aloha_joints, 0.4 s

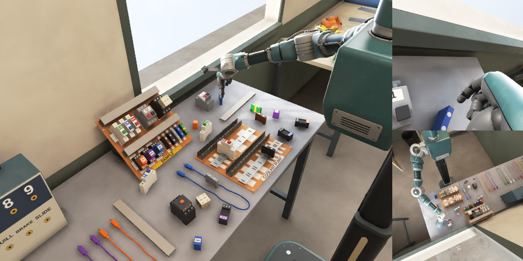R joints 60 30 -82 52 33 -60 88, 690 -279 65, 0 0 -100, 70 -71 0, 41, tips 15 8 124, 15 85 125, 6 44 74, -10 40 66, -22 39 59. Torso joints 841. Base. Camera -50 722 883, 51 -56 -65, -75 -66 -3
[1.043, 0.517, -1.436, 0.914, 0.571, -1.054, 1.529, 0.43, 0.015, 0.008, 0.124, 0.015, 0.085, 0.125, 0.006, 0.044, 0.074, -0.010, 0.040, 0.066, -0.022, 0.039, 0.059, 0.841, 0.000, 0.000, 0.000]

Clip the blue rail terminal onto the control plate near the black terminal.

[1.037, 0.504, -1.436, 0.890, 0.568, -1.041, 1.527, 0.43, 0.014, 0.008, 0.124, 0.015, 0.085, 0.125, 0.006, 0.044, 0.074, -0.010, 0.040, 0.066, -0.021, 0.039, 0.059, 0.841, 0.000, 0.000, 0.000]
